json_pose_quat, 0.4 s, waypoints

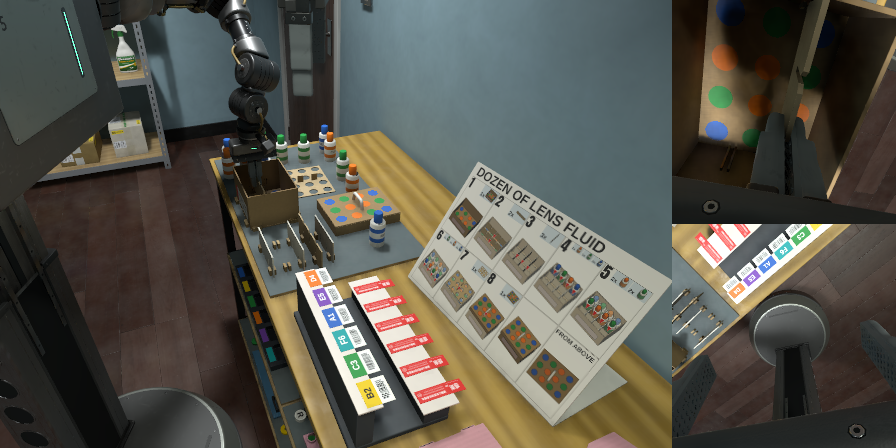R 521 -82 562, 0 0 -100, 0 -100 0, 110. L 294 435 101, 0 0 -100, -89 -46 0, 2. Base. Camera 599 -632 730, -7 81 -58, 100 9 1
{"right": {"position": [0.521, -0.082, 0.562], "rotation": [0.000, 1.000, 0.000, 0.000], "gripper": 0.110}, "left": {"position": [0.294, 0.435, 0.101], "rotation": [0.001, 0.854, -0.520, 0.000], "gripper": 0.002}, "base": [0.000, 0.000, 0.000]}

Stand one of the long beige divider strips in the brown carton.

{"left": {"position": [0.295, 0.437, 0.096], "rotation": [0.001, 0.852, -0.524, 0.000], "gripper": 0.000}}
